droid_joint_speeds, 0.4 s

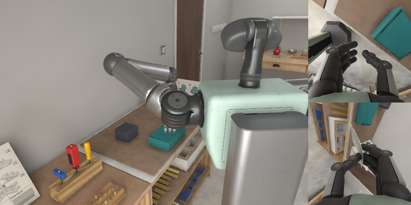R joints 98 64 -112 128 -21 -17 68, 552 -108 1079, 56 59 -58, 4 68 73, 0, tips 0 -3 141, 23 12 146, 0 9 144, -23 11 147. L joints 120 47 -122 127 -71 10 -15, 425 232 1034, -1 1 -100, 100 -3 -1, 11, tips 0 15 145, 23 -14 147, 0 -14 147, -23 -14 147. Torso joints 803. Base. Camera -622 315 1654, 92 0 -40, -2 -100 -3

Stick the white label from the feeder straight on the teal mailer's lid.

[0.00, 0.00, 0.00, 0.00, 0.00, 0.00, 0.00, 1.00, 0.000, 0.000, 0.000, 0.000, 0.000, 0.000, 0.000, 0.000, 0.000, 0.000, 0.000, 0.000, 0.00, 0.00, 0.00, 0.00, 0.00, 0.00, 0.00, 0.91, 0.000, 0.000, 0.000, 0.000, 0.000, 0.000, 0.000, 0.000, 0.000, 0.000, 0.000, 0.000, 0.000, -0.006, 0.030, -0.111]
